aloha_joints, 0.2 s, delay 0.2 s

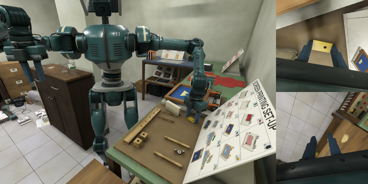R joints 95 63 -75 122 -78 105 -120, 367 -254 293, 1 0 -100, -1 100 0, 29. L joints 61 83 -91 104 79 -63 -47, 350 446 24, 0 0 -100, 95 33 0, 47. Torso joints 475. Base. Camera 885 87 450, -90 10 -42, 12 99 -1
[1.073, 1.452, -1.586, 1.815, 1.375, -1.093, -0.827, 0.43, 1.655, 1.100, -1.309, 2.126, -1.363, 1.826, -2.090, 0.27, 0.475, 0.000, 0.000, 0.000]

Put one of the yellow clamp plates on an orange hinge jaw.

[1.128, 1.540, -1.518, 1.893, 1.427, -1.204, -0.817, 0.34, 1.656, 1.102, -1.309, 2.127, -1.362, 1.826, -2.090, 0.27, 0.475, 0.000, 0.000, 0.000]
